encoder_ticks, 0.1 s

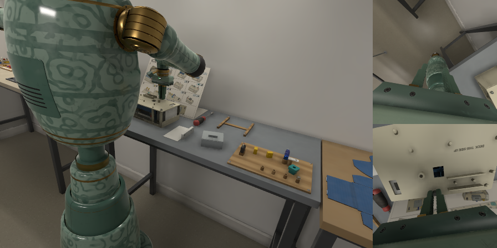R joints 69 7 -81 76 101 -109 -79, 467 1 963, 0 0 -100, -2 100 0, 9. L joints 97 98 -111 138 104 -94 107, 254 388 1023, 0 0 -100, 61 -79 0, 38. Torso joints 427. Base. Camera -461 -666 1332, 80 43 -42, 50 -86 7
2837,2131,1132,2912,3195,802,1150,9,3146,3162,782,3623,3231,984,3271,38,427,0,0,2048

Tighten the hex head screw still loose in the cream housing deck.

2853,2132,1106,2908,3206,822,1482,0,3146,3161,782,3623,3231,983,3271,38,427,0,0,2048
